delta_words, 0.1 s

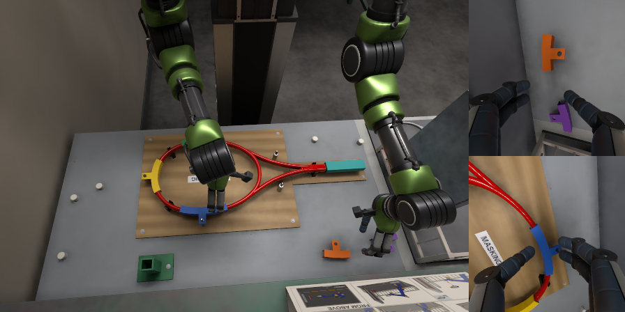R -28 708 233, -2 95 -30, -10 -30 -95, 34, tips 0 -26 145, 12 25 146, -12 25 147. L 375 738 134, -7 93 -36, 11 37 92, 50, tips 0 34 146, 12 -33 147, -12 -33 147. Base. Camera 825, 2 89 46, 100 -2 0

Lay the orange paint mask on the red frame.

R right 0t500500500i500500500m500500500 L left 24 down 22 near 20 tipaway 3 ccw 5 tipleft 7i500500500m500500500 B500500500
